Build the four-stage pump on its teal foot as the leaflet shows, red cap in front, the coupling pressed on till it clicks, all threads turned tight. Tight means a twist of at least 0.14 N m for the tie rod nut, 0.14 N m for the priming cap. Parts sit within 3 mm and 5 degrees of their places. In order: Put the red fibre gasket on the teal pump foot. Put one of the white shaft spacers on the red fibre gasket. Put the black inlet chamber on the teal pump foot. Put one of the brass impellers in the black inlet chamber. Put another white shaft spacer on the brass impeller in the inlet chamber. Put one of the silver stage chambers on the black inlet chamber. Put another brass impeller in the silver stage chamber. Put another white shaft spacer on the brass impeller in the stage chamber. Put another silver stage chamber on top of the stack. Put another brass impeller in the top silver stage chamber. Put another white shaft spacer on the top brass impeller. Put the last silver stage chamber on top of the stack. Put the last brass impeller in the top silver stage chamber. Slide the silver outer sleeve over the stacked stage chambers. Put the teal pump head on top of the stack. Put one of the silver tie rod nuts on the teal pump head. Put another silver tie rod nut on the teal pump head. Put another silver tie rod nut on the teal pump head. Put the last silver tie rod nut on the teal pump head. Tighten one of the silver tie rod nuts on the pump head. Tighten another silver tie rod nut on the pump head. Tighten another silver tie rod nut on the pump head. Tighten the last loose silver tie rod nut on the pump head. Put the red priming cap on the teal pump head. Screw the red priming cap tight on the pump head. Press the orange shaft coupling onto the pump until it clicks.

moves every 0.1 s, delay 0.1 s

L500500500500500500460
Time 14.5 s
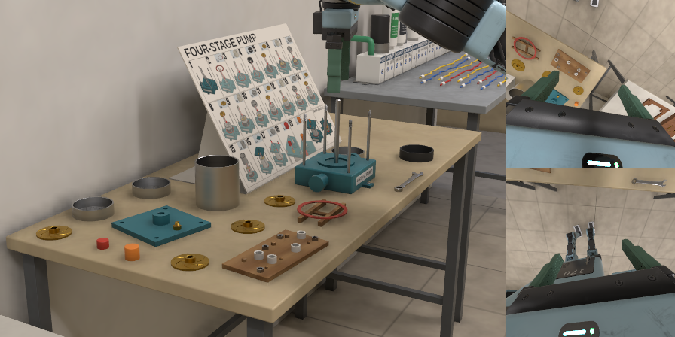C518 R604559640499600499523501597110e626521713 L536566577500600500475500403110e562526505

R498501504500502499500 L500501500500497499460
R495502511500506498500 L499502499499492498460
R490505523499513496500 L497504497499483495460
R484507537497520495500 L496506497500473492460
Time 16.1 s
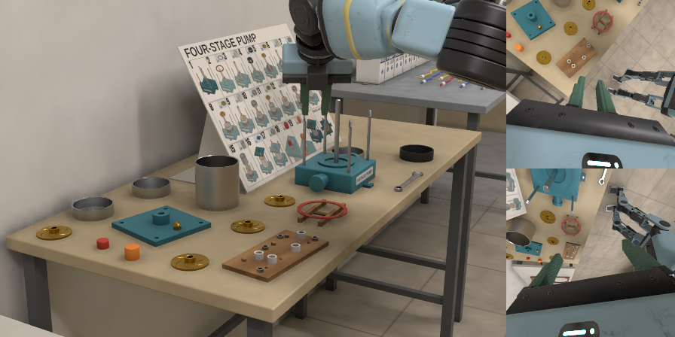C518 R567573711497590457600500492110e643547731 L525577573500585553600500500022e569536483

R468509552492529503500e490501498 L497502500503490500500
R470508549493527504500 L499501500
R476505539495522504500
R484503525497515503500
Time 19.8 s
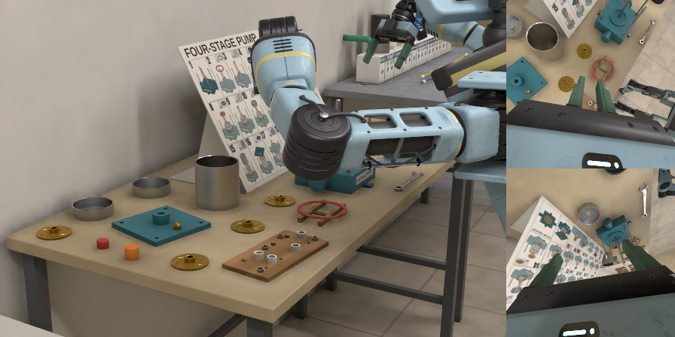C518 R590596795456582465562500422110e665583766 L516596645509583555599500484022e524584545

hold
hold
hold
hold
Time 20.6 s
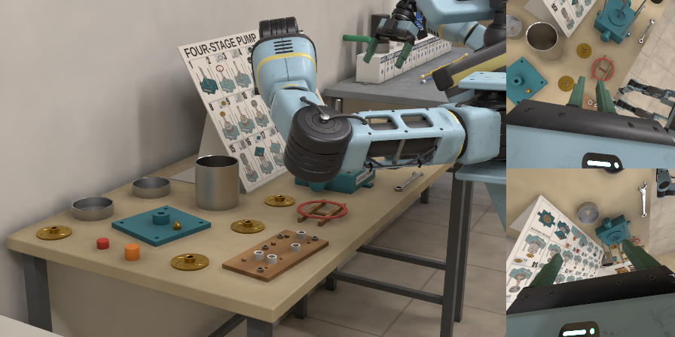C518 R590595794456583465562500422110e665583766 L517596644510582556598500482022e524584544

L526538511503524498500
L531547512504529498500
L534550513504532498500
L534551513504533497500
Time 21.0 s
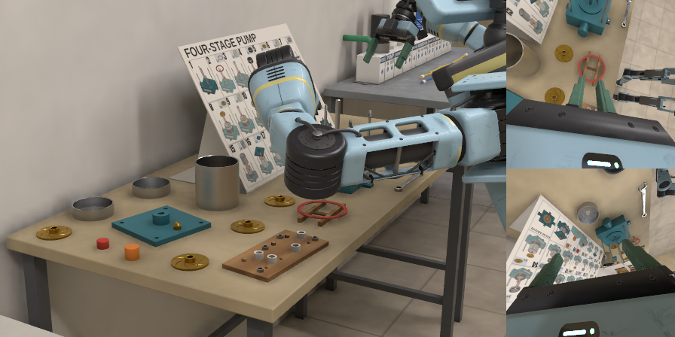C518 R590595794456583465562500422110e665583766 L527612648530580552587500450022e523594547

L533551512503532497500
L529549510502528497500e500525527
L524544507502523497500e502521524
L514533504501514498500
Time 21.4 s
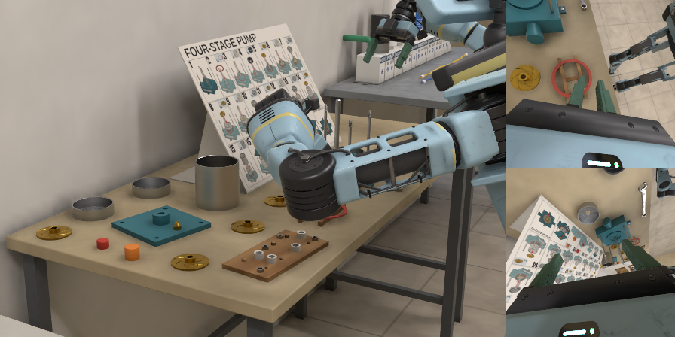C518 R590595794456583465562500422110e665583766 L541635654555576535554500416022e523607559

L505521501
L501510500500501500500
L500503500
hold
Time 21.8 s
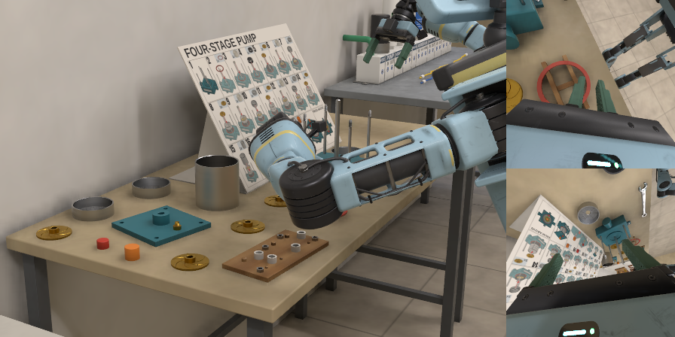C518 R590595794456583465562500422110e665583766 L545645655561574529543500410022e524612563

hold
hold
L500505499
L501511499
L502519499
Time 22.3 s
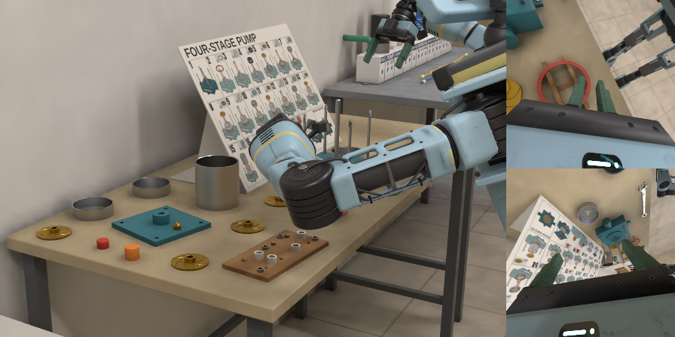C518 R590595794456583465562500422110e665583766 L545646655561574529543500410022e524612563

L502523500500499501500
L502520500
L501512500500500500478
L500506500
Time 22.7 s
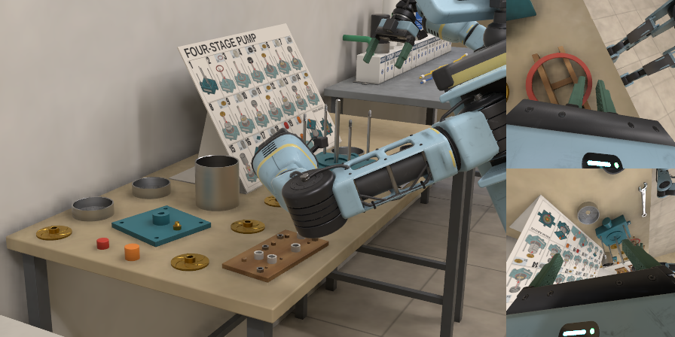C518 R590595794456583465562500422110e665583766 L546654655560575529543500410022e525616562

hold
hold
R500501500500499500500 L500501499
R503506498500495500500 L500494499
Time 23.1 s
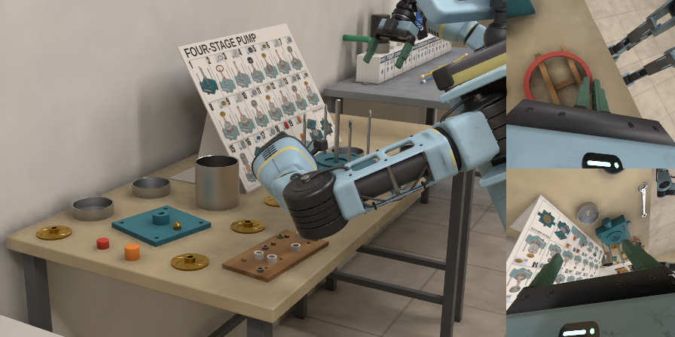C518 R590595794456583465562500422110e665583766 L546655655560574529543501410007e526616562

R508514495501490499500 L499484501
R517527490502480498500 L497467508
R524540486503471497500 L495454514
R528548485503465498500 L493446521500501500500e489473525
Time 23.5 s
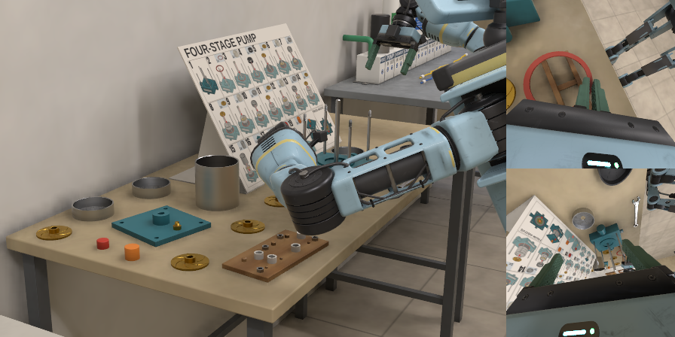C518 R594602792464584460575500434110e667585766 L545648656560574529543500410007e524613564

R531552484503461498500 L493444526
R532553485504460498500 L498446534500501500500
R531552485505461499500 L504451541
R528550488504466500500 L511459547500501500500
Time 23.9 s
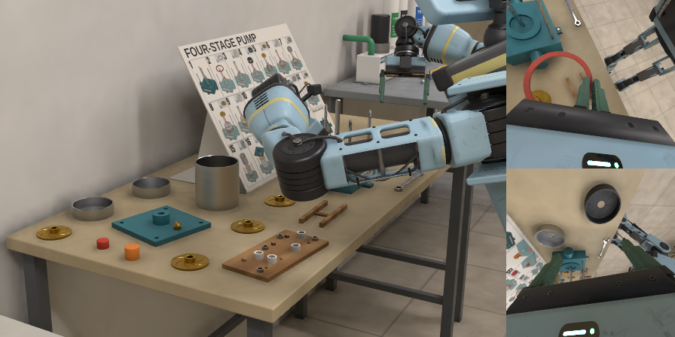C518 R605622786489587452597500477110e671592765 L543627665560574528542500409007e520602578

R522545491503472500500 L516465551
R513533495502483500500 L518468553
R504521498 L518470553500500501500
R501510499500499500500 L518471553
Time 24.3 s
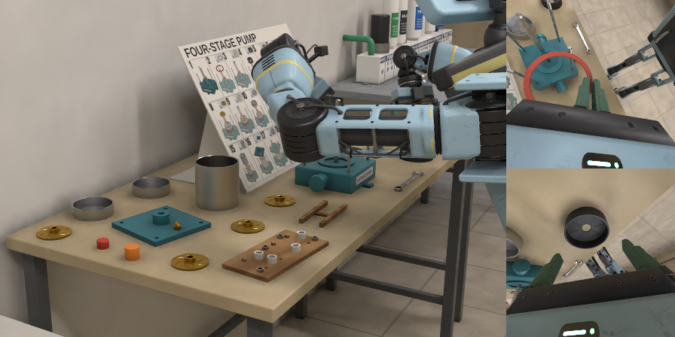C518 R616644781512590458597500526110e676596764 L549607689561574527541499409007e524591602

L518473551501501500500
L516486545
L512501536501500501500
L506512521
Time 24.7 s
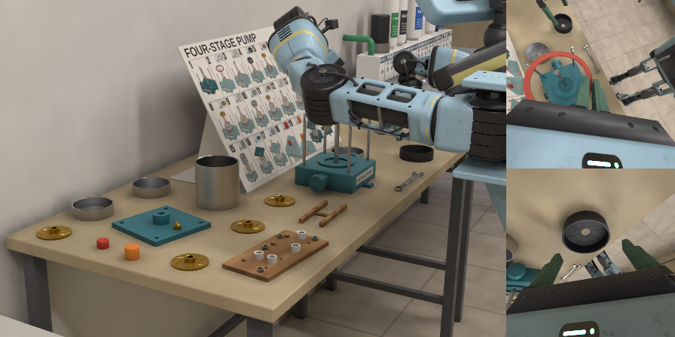C518 R617647781512590458596500527110e677597764 L557596711562574525539499408007e537580625

L501516508
L499511501
hold
hold
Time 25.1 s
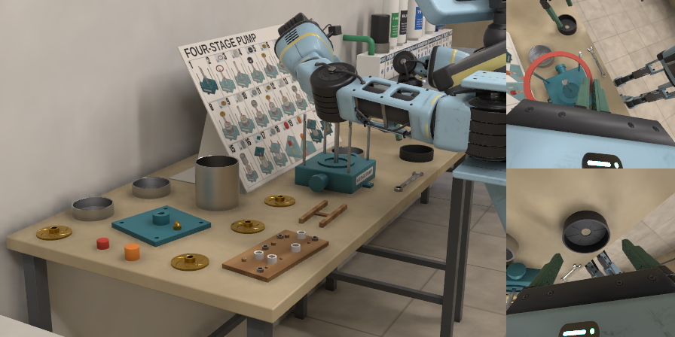C518 R616646781512590458596500527110e677597764 L559601717561575526539500408007e540581629

hold
hold
L503506498
L506514497501500500500
L504526498
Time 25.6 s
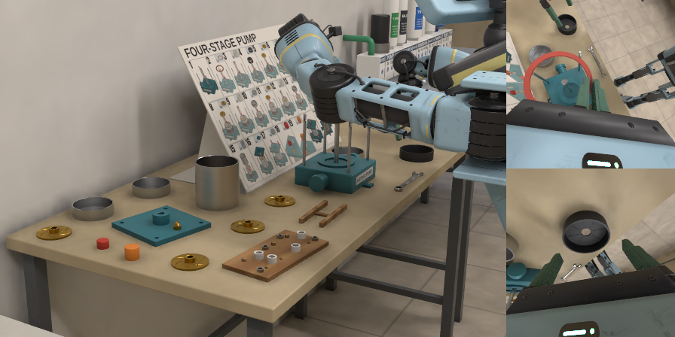C518 R617646781512590458596500527110e677597764 L559602716561575526539500408007e540582629

L501538499
L501550500
L500556499
L500555499
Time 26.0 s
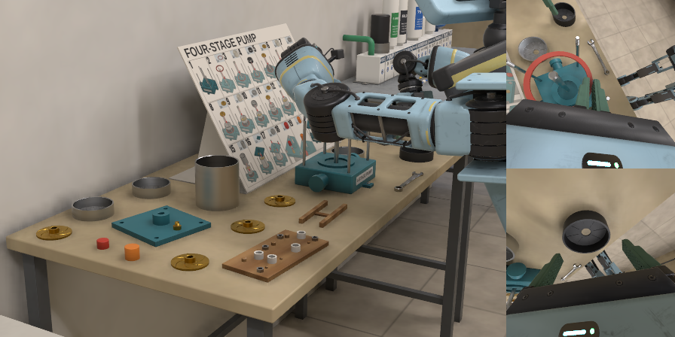C518 R617646781512590458596500527110e677597764 L561618716561575527539501408007e538592626

L500548500
L501535500
L501521500
L500510500
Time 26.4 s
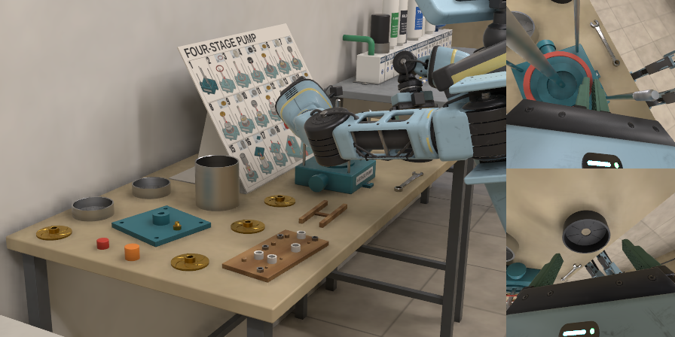C518 R617646781512590458596500527110e677597764 L561639716561574527540501408007e539603625

hold
hold
hold
hold
L499501500498500499500
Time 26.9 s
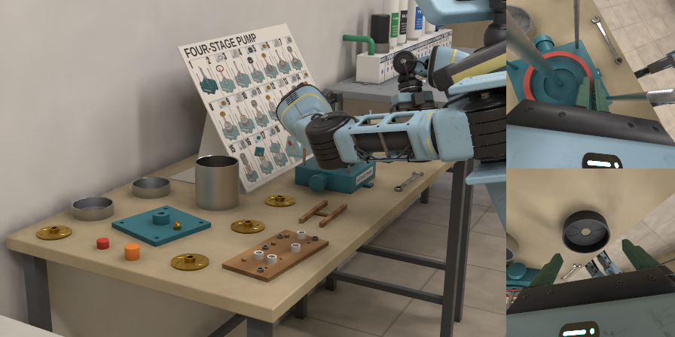C518 R617646781512590458596500527110e677597764 L561642716561575527540501408007e539605625

L498503500496500499500
L498505501496500499500
L498505501496500499500
L500503499
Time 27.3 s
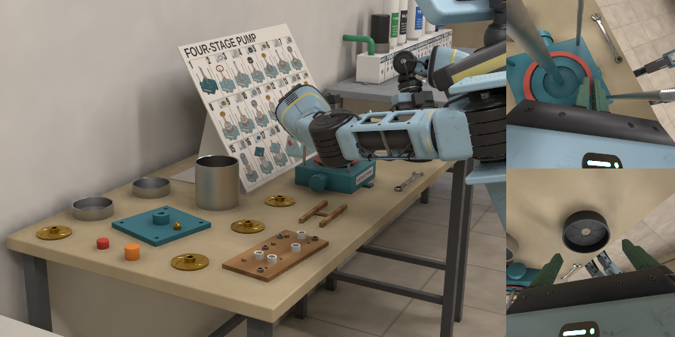C518 R617646781512590458596500527110e677597764 L560643716562575523540495408007e541604627

L500502499501500500500
L500503499
L500503499501500500500
hold
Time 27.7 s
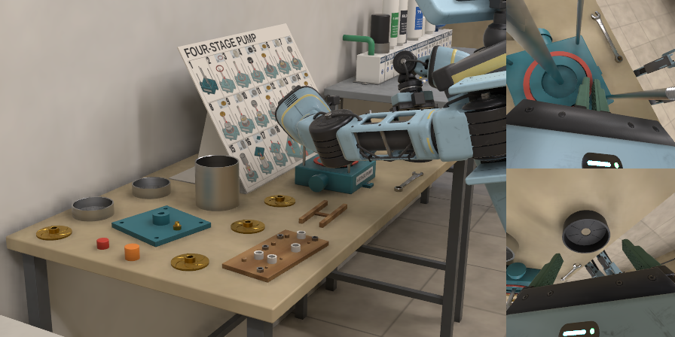C518 R617646781512590458596500527110e677597764 L560644716562574523539496408007e541604627

hold
L500503499500500500511
hold
hold
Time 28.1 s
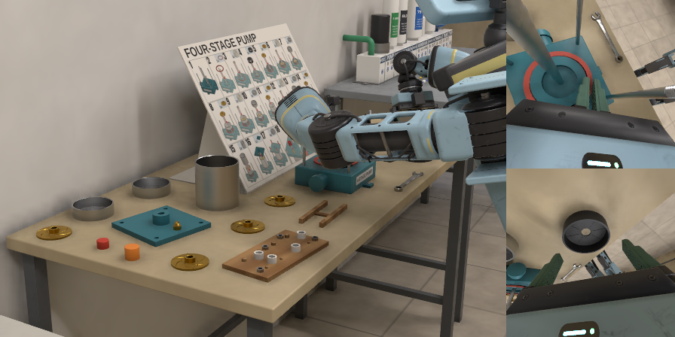C518 R617646781512590458596500527110e677597764 L560644716563574524539497408014e541605627

L499503501499500501500
L499502501
L499495501
L500485501
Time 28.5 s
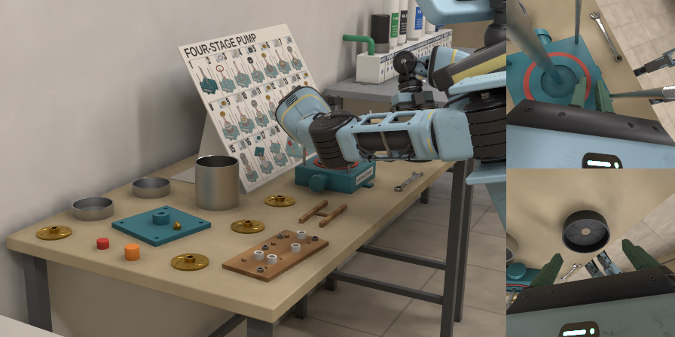C518 R617646780512590458596500527110e677597764 L560644715562575523539496408018e541604627

L500466501
L500451500
L500441500
L500439500500499500512
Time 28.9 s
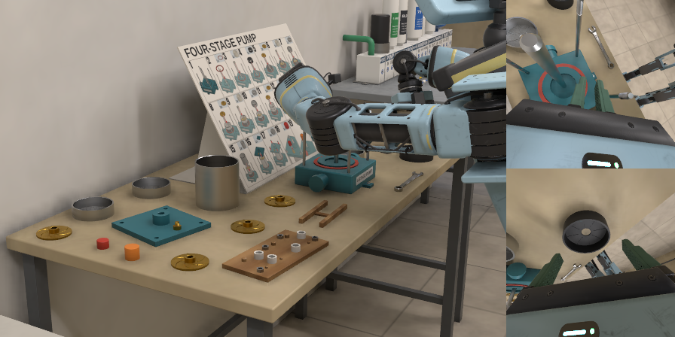C518 R617646781512590458596500527110e677597764 L560627716562575524539496408018e539598627

L499444501500494500500
L497454499500489499500e490476488
L491473487501485499500
L485492473501483500500
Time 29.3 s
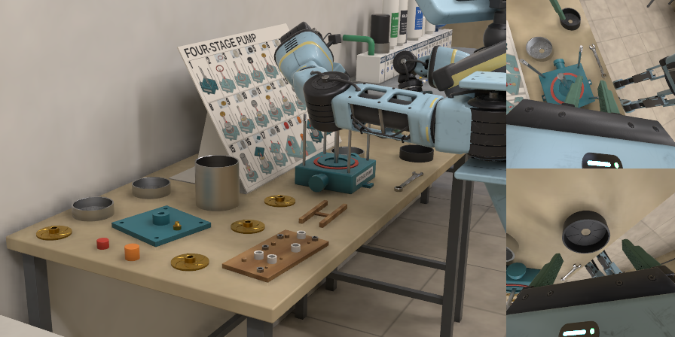C518 R617646781512590458596500527110e677597764 L559604715559575531550496413030e537585626

L479507462500481500500
L476514456500479500500
L474518451501478500500
L473519447501478500500
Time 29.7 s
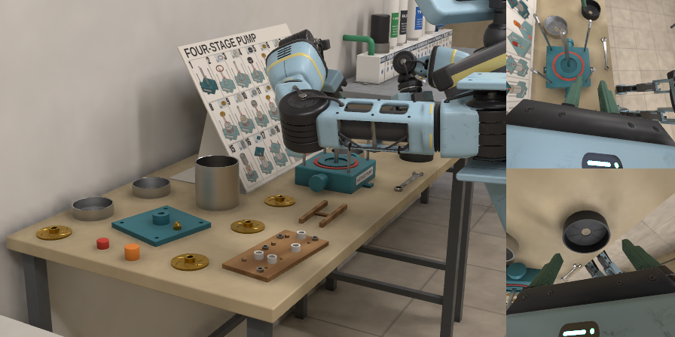C518 R616646781512590458596500527110e677597764 L551607700548575546571497430030e524589601

L472519446500477500500
L471519446500477500500
L471519446500477500500
L471519445500477500500e511501432
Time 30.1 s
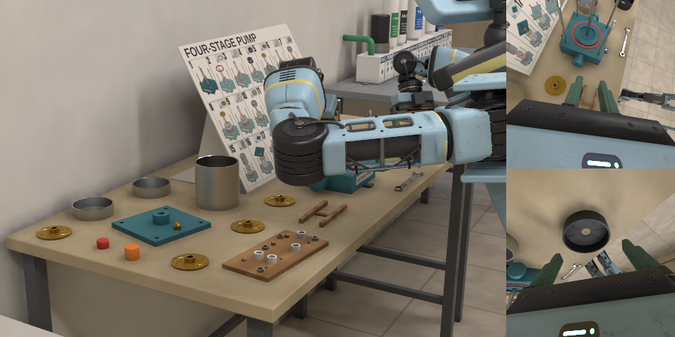C518 R617646781512590458596500527110e677597764 L537616673526574562593499463030e519594568

L471519445499477500500
L470519445499476500500
L470519445500476500500
L470519444500477501500
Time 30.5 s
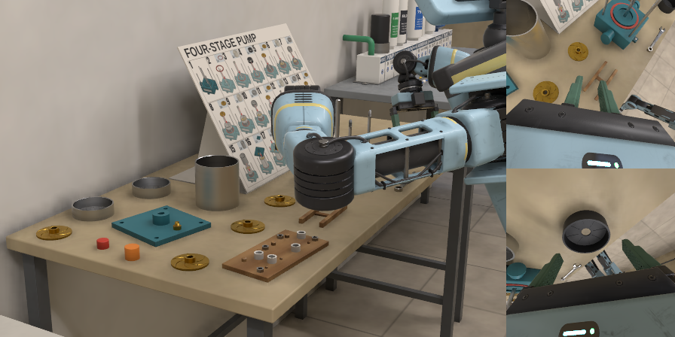C518 R617646781512590458596500527110e677597764 L523625649501574567600498500030e527594539

L470519443499477501500
L470519443499477500500
L471519443500476500500
L471519443500476501500
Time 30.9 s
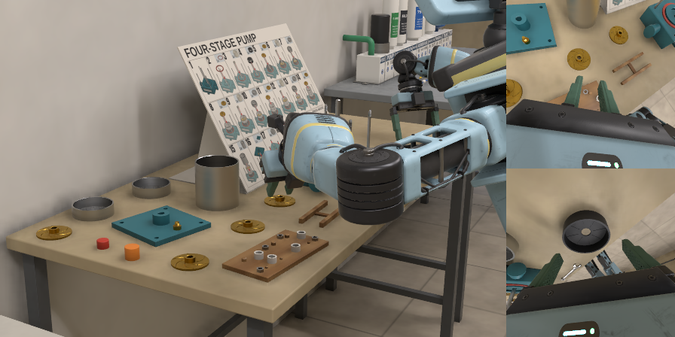C518 R617646781512590458596500527110e677597764 L510633624477574563594499535030e541592517

L475519449499480501500
L479519458499483500500
L486519474500489500500
L494518489500495500500
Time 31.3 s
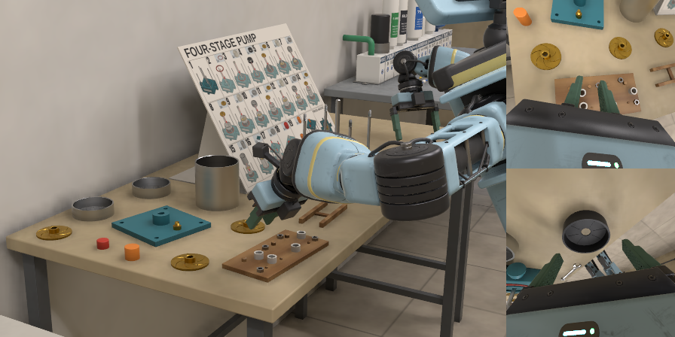C518 R617646781512590458596500527110e677597764 L500641603460574554580499561030e554587505

L498513497
hold
L500500500
hold
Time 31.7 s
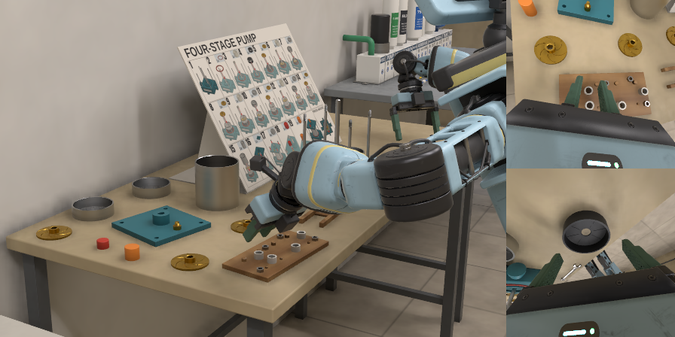C518 R617646781512590458596500527110e677597764 L499646601459574553578499562030e554587505

hold
hold
L501505500
L502510501500500501500
L502517501
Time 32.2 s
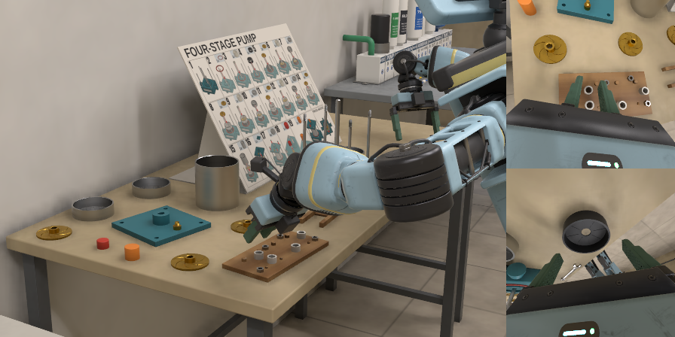C518 R617646781512590458596500527110e677597764 L499647602458574553578500562030e554587505

L502521501
L501517500
L500510500499500500470
L500505500
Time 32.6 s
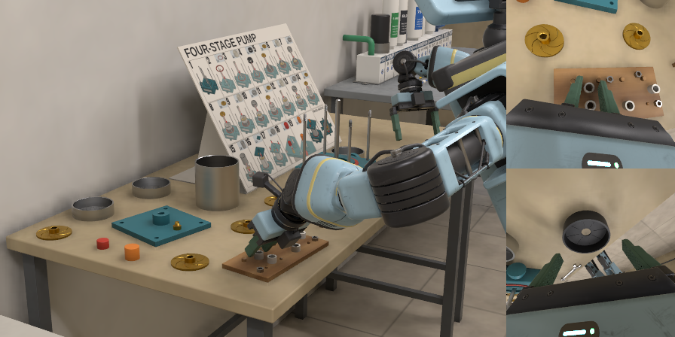C518 R617646781512590458596500527110e677597764 L500654602458574552578500562028e553589506

hold
hold
L500500500
L500494500
L500484500500501500500
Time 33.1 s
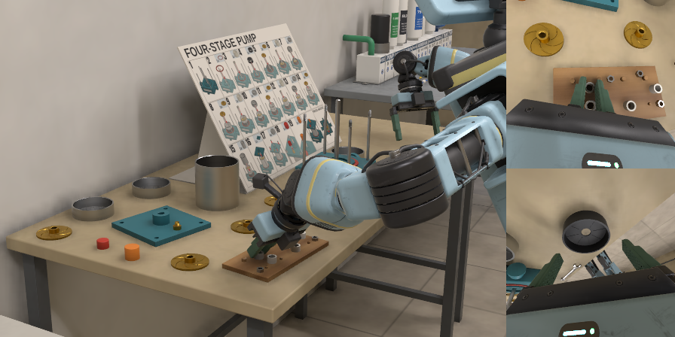C518 R617646781512590458596500527110e677597764 L500655602458574552578501562018e553590506

L501470501500504500500
L502462504500506500500
L507465516500509500500
L512473530500511500500
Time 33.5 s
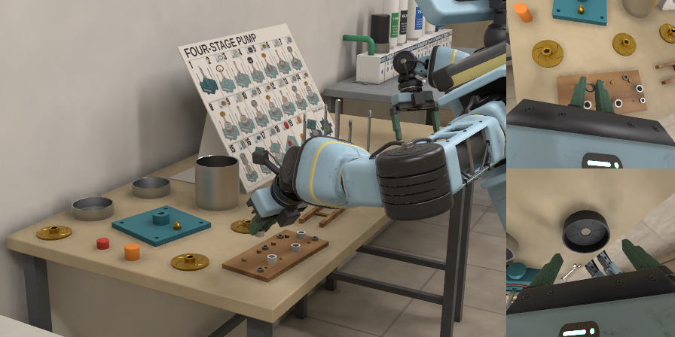C518 R617646781512590458596500527110e677597764 L500643603461574554581501558018e555586505

L517479544500513500500e474508520
L521481553500515500500e468511528
L523481558500515500500e464513536
L524483558500515499500e464512542
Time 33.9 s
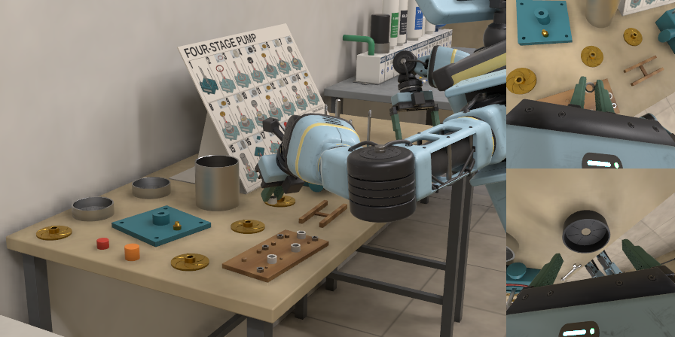C518 R617646781512590458596500527110e677597764 L509632624474575561592501538018e545590513

L523482557501515500500e466507547
L524482557501515500500
L524481557501515500500
L524481557500514500500
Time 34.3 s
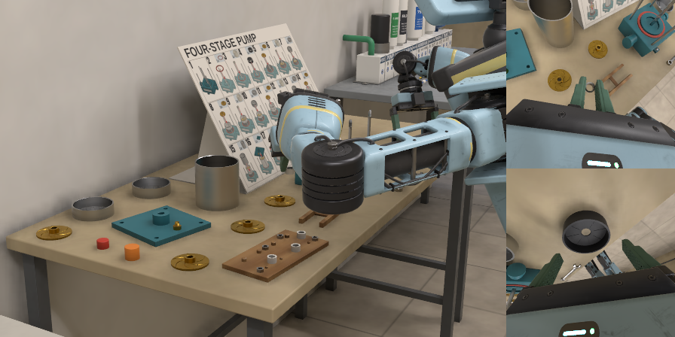C518 R617646781512590458596500527110e677597764 L520624649489574566599500516018e529594533

L524482556500514500500
L523482556500515500500e485493558
L523482556500515500500
L524481556501515500500
